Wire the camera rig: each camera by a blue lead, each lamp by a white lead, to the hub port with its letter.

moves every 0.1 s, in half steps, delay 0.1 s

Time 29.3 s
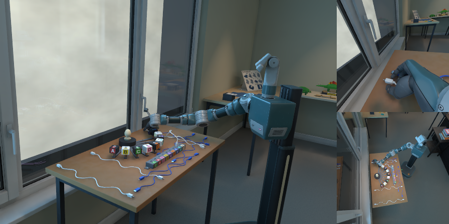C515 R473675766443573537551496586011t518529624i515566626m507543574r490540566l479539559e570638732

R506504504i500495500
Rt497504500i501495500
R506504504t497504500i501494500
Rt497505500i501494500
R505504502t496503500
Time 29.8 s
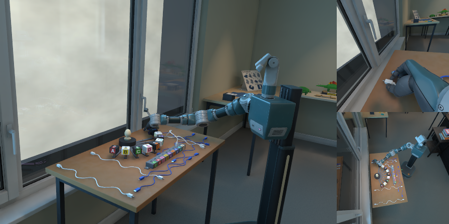C515 R473675767443573537551496586003t518533625i516558626m507543574r490540566l479539559e570638732

Rt497509497i501492497m500500499r500500499
Rt498517494i502485494m500500497r500500497l501500498
Rt499523490i503480490
Rt499522491m500500497r500500497l501500497
Ri501478490m500500497r500500497l501500497
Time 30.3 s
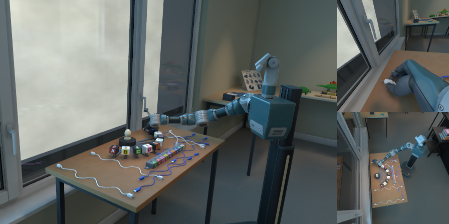C515 R473675767443573538551496586000t519535624i525556626m507544571r491540563l479539558e570638732

Rt500521492m500500497
Rt503521493i494478490m500500497r500500497l500500498
Ri503478490m500500497r500500497l500500498
R504504500
Rt501522491i504480491m500500497r499501498l500501498
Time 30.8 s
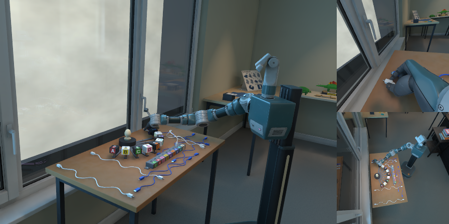C515 R473675767443573538551495586000t519535625i517556626m507544567r491540559l479539554e570638733

R504492500
R504470499
R507444497499494498500t499519493i503482493m500501498r500501499l500501499
R517422494495480493500t498512496i502488496e520480554
R531418491493468486500t498510497i502490497r500501499l500501499
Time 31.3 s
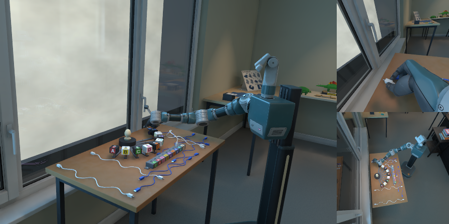C515 R474668767443574535548495588000t519535624i516557626m507544564r490541557l479540552e571637735

R544420481491460482500t499511496i502487495r500501499l500501499
R552428472492456479500t500514495i503484494
R554436467494454479500t500516494i503482493r500502499
R555446464495454476500t500519493i503481492
R557454464497454475500t501521492i504479491
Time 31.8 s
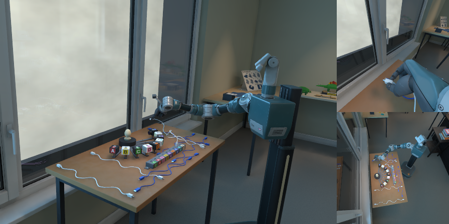C515 R486649760448585510512495599001t519535624i516557626m507545563r490543556l478542551e583631754

R554460463498454477500i504478491e542458550
R550466462500454477500
R548472463502454476500t500521492
R545478462502454478500t500519493i503481491
R543482460505454479500t500520493i502479491
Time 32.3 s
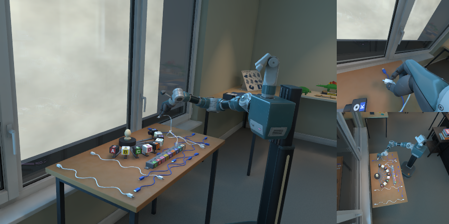C515 R500641750467594493470496595000t519535624i518557626m507545563r490543556l478542551e593621766

R540486459508454480500t500519493i500480491
R538490458509454479500t504517494i495482492
R535494457512454481500t507510497i492489495
R533496458512456481500t509508498i493490496
R534496455513456482500i501490497
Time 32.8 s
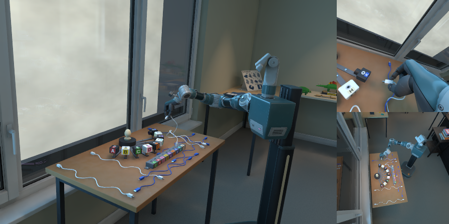C515 R511639739488599493433497574001t515534624i516556626m507545563r490543556l478542551e599615771

R534496453515456484500i501491497
R535498451518454485500
R534500449519454487500
R534498447517456489500
R534498447518456491500
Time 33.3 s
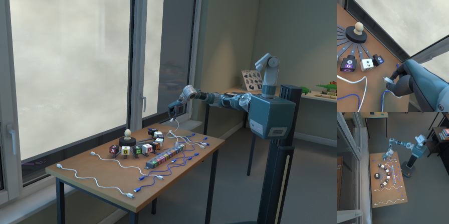C515 R520639728502600507409499541001t519535625i516557626m507545563r490543556l478542551e598613771

R533500445521456492500
R533500445521456494500
R533500445522456496500
R531502446522456496500
R529506446521456499500t500510497i502489496
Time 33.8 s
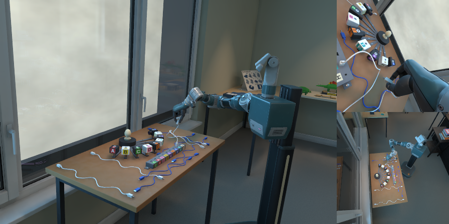C515 R528639714500596527400500501001t520535625i516557626m507545563r490543556l478542551e595616769

R527510445522456500500
R525510448522456502500
R522512449521454505500
R519516452520454508500
R515520456521456509500
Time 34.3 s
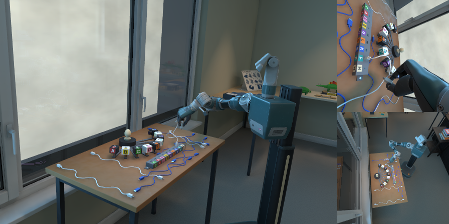C515 R534642702483589543408502461001t519535625i516557626m507545563r490543556l478542551e591619766

R511522460519456510500
R508524463519456512500
R505528468518456513500
R503532473516456515500t500510497
R500534478514456516500t500512496i502488496
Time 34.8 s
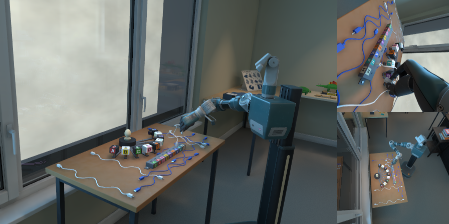C515 R535648693456578545430503428001t519535625i516557626m507545563r490543556l478542551e593621766

R501538485513458517500t500514496i502486495
R501538491510464515500t500516495i503484494
R502536495507472512500t500518494i503482493
R503532497503484507500t500516494i503483493
R504522499501492502500t499510497i501489496
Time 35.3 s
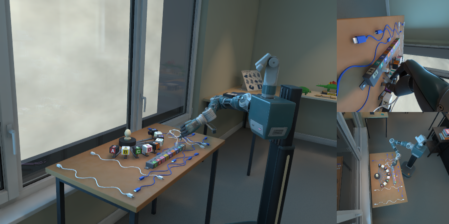C515 R534658689434566535456503410001t519535625i516557626m507545563r490543556l478542551e601617772

R504510499
Rt500510497
hold
hold
R501504497509496496500
R502508495517492494500
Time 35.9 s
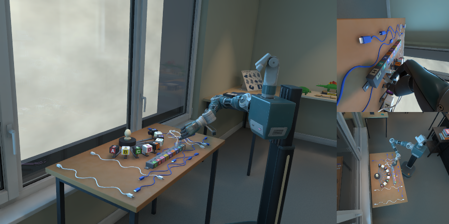C515 R534660689433566533458503409001t519535625i516557626m507545563r490543556l478542551e602617772

R504510492521488492500
R504510494521488492500
R505506496513492495500
hold
R503498497502500499500
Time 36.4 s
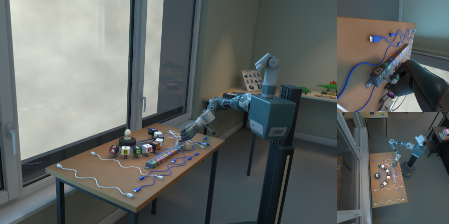C515 R534662689434565538466519408001t519535625i516557626m507545563r490543556l478542551e599620770

R501498497
hold
hold
hold
R502498499506496498500
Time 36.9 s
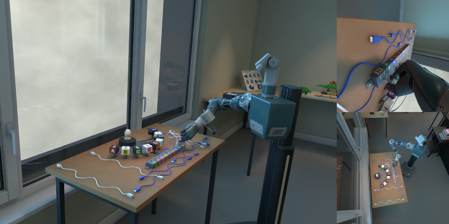C515 R534662688434565538466520408001t519535625i516557626m507545563r490543556l478542551e599620770

R504498500512490498500
R504500500516488496500
R504500499515490494500
R502500499509494496500
hold
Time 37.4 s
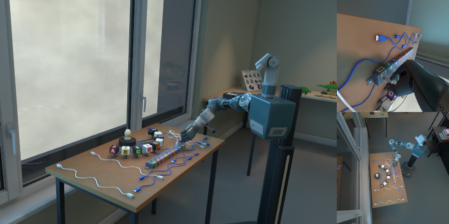C515 R535662689433563540474531408001t519535625i516557626m507545563r490543556l478542551e597620769

hold
R503498497
hold
hold
R501498497498500501500
R501500497
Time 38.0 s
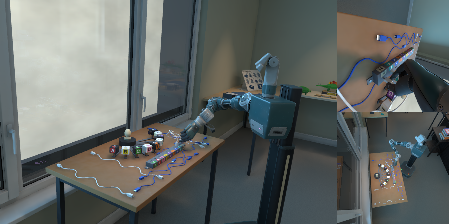C515 R535662689433562540475531408001t519535625i516557626m507545563r490543556l478542551e597620769

R499502498
R497504499
R497506499
R501506497
R504506499t500512496i502488496
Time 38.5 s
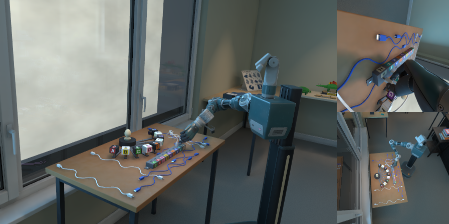C515 R534663689433563539475530408001t518534625i516557626m507545563r490543556l478542551e597620769

R504508500t501514496i502486495
Rt502516495i503484494
R504508500t503518494i503482493
Rt504520493i504480492
Rt505522491i504478490
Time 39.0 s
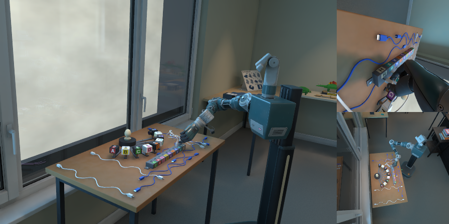C515 R534663689432562539475530408001t516535625i516557626m507545563r490543556l478542551e597621769

Rt505521492i503477490
Rt506518494i498480491
Rt508512496i500487495
Rt508514495
Rt509518494i503484494
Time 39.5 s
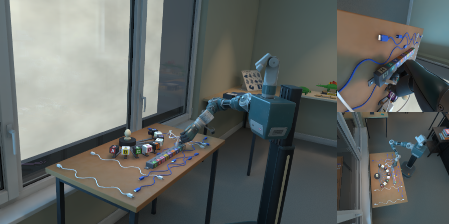C515 R534664689433563539475530408001t514534625i516556625m507545563r490543556l478542551e597621769

R502504499t509526489i504477489
R503506501499500498500t510529487i505474487
R503506501497500486500t510532485i505471485
R501504502492500473500
R498504501489500466500t511531485i506472485
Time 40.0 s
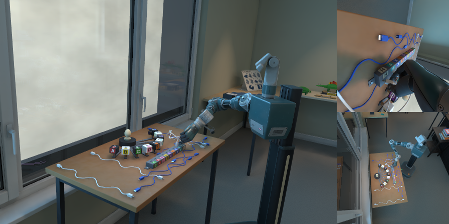C515 R534664689435565539476530408000t514535624i516556625m507545563r490543556l478542551e597620769

R501504502490500463500t512531485
R500502500490500463500
R502502499490500467500
R502506499492500479500
R501506502t499526489i505475488
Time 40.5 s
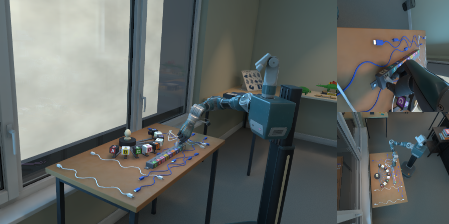C515 R534666689458585532485529405000t525536624i516555625m507545563r490543556l478542551e594618768

R500508500t490513496i503482493m500501499
R498508501t488513496i504482492
R501508502t488517494i504478490
R504508505t490524490i505475488
R506508504t492528488i506472486
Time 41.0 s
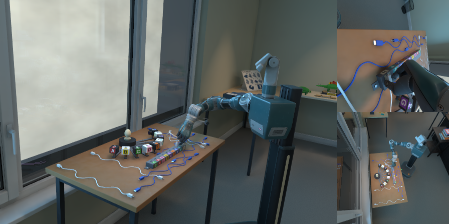C515 R534667690461587531486528405000t528537624i516554625m507546562r490543556l478542551e594618768

R507508502t492529486i506471484m500499501
R508510499i506470484
R507510495
R505510496
R503510497
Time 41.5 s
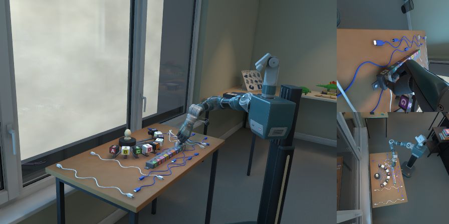C515 R534667690460586531486527405000t529539623i516555625m507545563r490543556l478542551e594618768

R502510499
R501510502
R503510503
hold
hold
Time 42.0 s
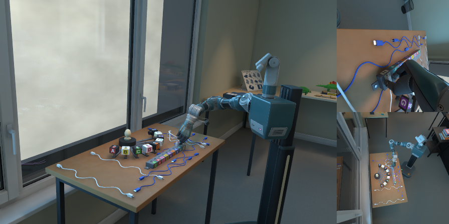C515 R534667690460586531486527405000t529538623i516554625m507545563r490543556l478542551e594618768

hold
hold
hold
hold
hold
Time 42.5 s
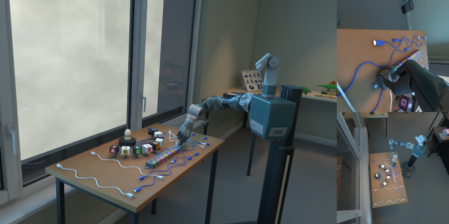C515 R534667690460586531486527405000t530538623i516554625m507545563r490543556l478542551e594618768

hold
hold
hold
hold
hold
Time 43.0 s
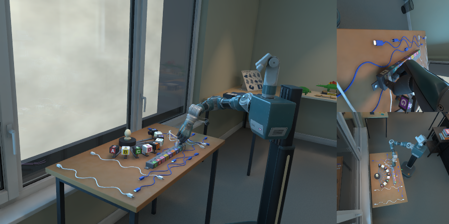C515 R534667690460586531486527405000t530539623i516554625m507545563r490543556l478542551e594618768

hold
hold
hold
hold
hold
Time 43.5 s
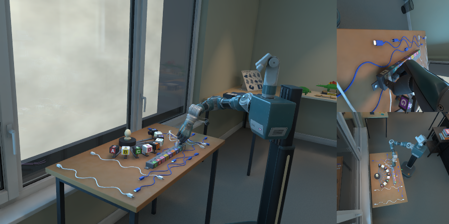C515 R534667690460586531486527405000t530539623i516554625m507545563r490543556l478542551e594618768

hold
hold
hold
hold
hold
hold
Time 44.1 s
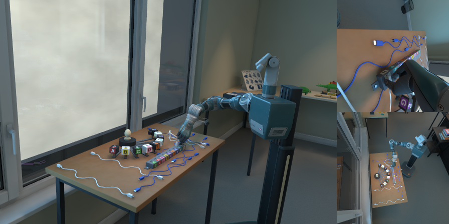C515 R534667690460586531486527405000t531539623i516554625m507545563r490543556l478542551e594618768

hold
hold
hold
hold
hold
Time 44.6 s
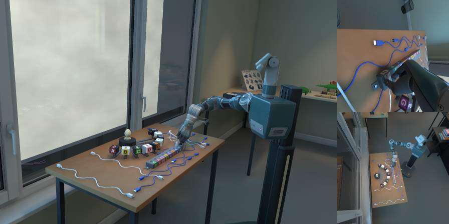C515 R534667690460586531486527405000t531540622i516554625m507545563r490543556l478542551e594618768

hold
hold
R504494500
R504476500e496484501
R502460499t488523490i505474486
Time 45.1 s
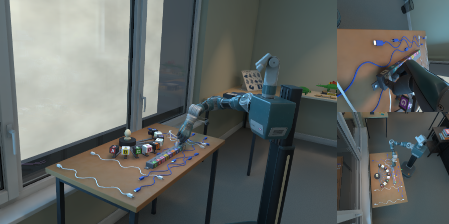C515 R534667690461587531486528405000t531540622i516554625m507545563r490543556l478542551e594618768

R504452499499502498500t487516495i504481492m500501499
R512434498495506491500t486511497i502486494
R521416494489512483500i503486495
R541422491481520473500t489513496i503485494
R560444488475526467500t494517494i504480492m500499500
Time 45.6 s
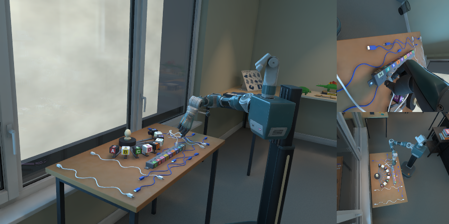C515 R536652690468590529484525405000t526537624i516557626m507546562r490543556l478542551e593613768

R568470487472530466500t498521492i504476490
R572490488470530466500t499524490i502473488
R572512488468532467500t500524490i499475488
R571534490467532470500t500525489
R559572493471530473500t498527488i505473487
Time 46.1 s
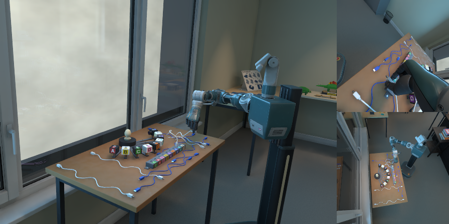C515 R555646686503600509464509407000t525537624i516556626m507545562r490543556l478542551e602605774

R545604494475526478500t497529487i506472486
R528608496483520483500t495525489i506473487
R515592499489512489500t492524489i506471485
R506564498t490523489i507470484
R502538499t486521490i506473486
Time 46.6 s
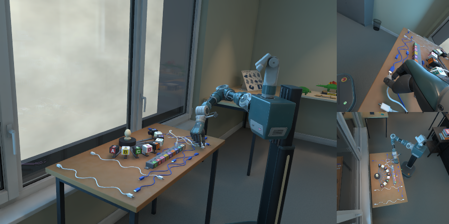C515 R565668685522597487446501416000t534543622i516554625m507545562r490543556l478542551e610599778

R502516499t484513495i504482492m500501500
Rt483508498i503487495
hold
hold
Rt490513496
